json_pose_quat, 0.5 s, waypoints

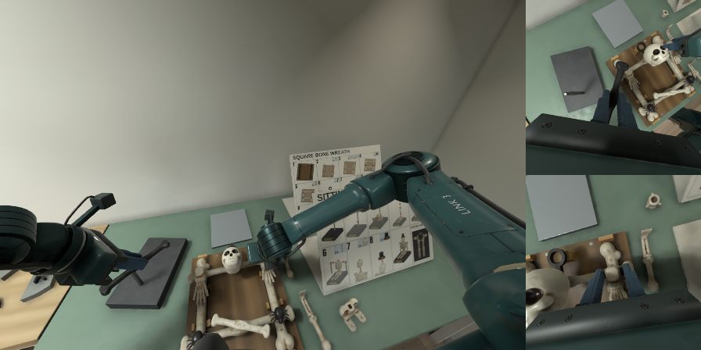R 421 -105 64, 41 -1 -91, -1 -100 0, 35. L 390 188 210, 32 -33 -89, -71 -71 0, 15. Base. Camera 115 -22 573, 81 -21 -55, -25 -97 0
{"right": {"position": [0.421, -0.105, 0.064], "rotation": [0.002, 0.978, -0.005, 0.209], "gripper": 0.035}, "left": {"position": [0.390, 0.188, 0.210], "rotation": [0.092, 0.898, -0.372, 0.216], "gripper": 0.015}, "base": [0.000, 0.000, 0.000]}

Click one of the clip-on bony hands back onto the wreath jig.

{"right": {"position": [0.420, -0.104, 0.083], "rotation": [0.002, 0.977, -0.007, 0.211], "gripper": 0.039}, "left": {"position": [0.388, 0.201, 0.213], "gripper": 0.000}}
